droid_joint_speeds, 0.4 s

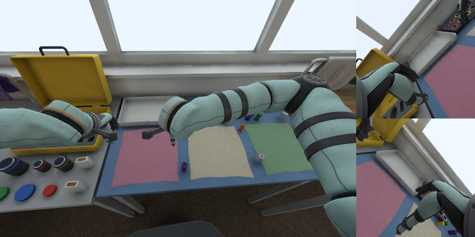R joints 93 44 -75 125 91 -117 142, 454 -40 152, -1 0 -100, 100 -5 -1, 81, tips 13 -10 103, 18 89 104, 3 90 105. L joints 90 73 -78 135 79 -89 114, 464 162 154, 0 0 -100, -100 5 0, 41, tips 13 -13 104, 18 -66 105, 4 -66 105. Torso joints 185. Base. Head -8 38. Camera 180 -12 539, 64 -11 -76, -14 -99 3

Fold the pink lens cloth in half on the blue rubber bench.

[0.47, 0.10, -0.32, 0.15, 0.04, 0.24, 0.17, 0.00, 0.000, 0.000, 0.000, 0.000, 0.000, 0.000, 0.000, 0.000, 0.000, -0.05, 0.06, 0.25, 0.17, 0.09, -0.23, 0.10, 0.48, 0.000, 0.000, 0.000, 0.000, 0.000, 0.000, 0.000, 0.000, 0.000, -0.096, 0.000, 0.000, 0.000, 0.00, 0.00]
